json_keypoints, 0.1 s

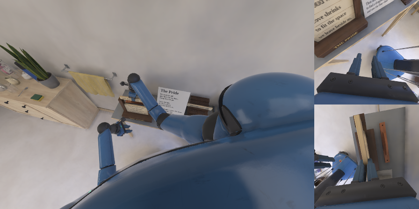R 605 -87 281, 12 15 -98, 79 -61 0, 11. L 441 40 151, 3 -53 -85, -100 -5 0, 32. Base. Camera 92 -31 963, 47 -24 -85, -46 -89 0
{"right": {"points": [590.5, -105.4, 398.7, 592.3, -77.5, 280.9, 616.8, -96.5, 280.9]}, "left": {"points": [437.0, 103.6, 252.4, 414.6, 38.5, 150.7, 466.5, 41.3, 150.8]}, "base": [0.0, 0.0, 0.000]}

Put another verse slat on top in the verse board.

{"right": {"points": [590.2, -106.2, 390.3, 596.4, -81.7, 272.6, 612.2, -94.0, 272.6]}, "left": {"points": [436.9, 103.4, 252.5, 414.5, 38.4, 150.8, 466.5, 41.2, 150.8]}}
